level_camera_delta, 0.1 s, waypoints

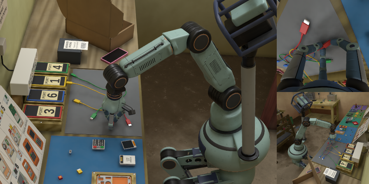R 5 1206 1371, 0 99 15, -91 7 -41, 19, tips 0 -10 147, 28 16 145, -9 5 147. Base. Camera 1227, 6 61 79, 100 -9 0

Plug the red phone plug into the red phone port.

R500498501499499500482t500508496i490494497m511494494 B500500500
